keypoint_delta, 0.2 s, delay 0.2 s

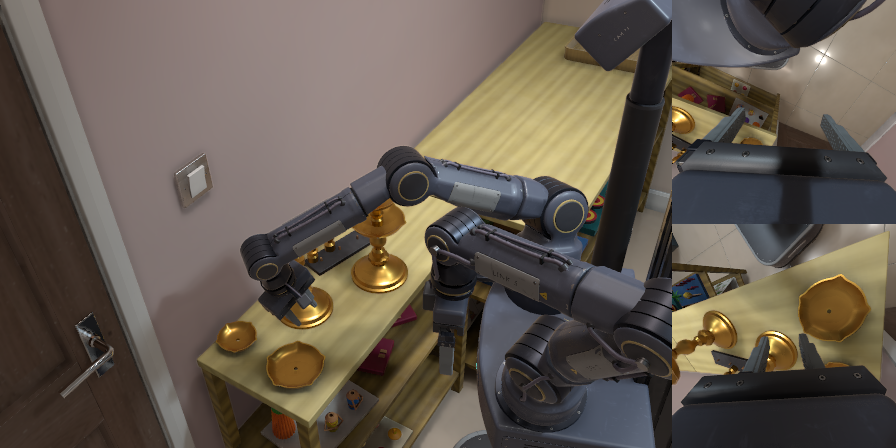R -147 1055 1025, 25 93 25, -66 36 -66, 42. L 127 869 762, 0 100 0, -25 0 -97, 110. Base. Camera 1970, -5 62 78, 100 7 0

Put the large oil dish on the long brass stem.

R506524457471492534500498515 L500500500500500500500500500 B500500500
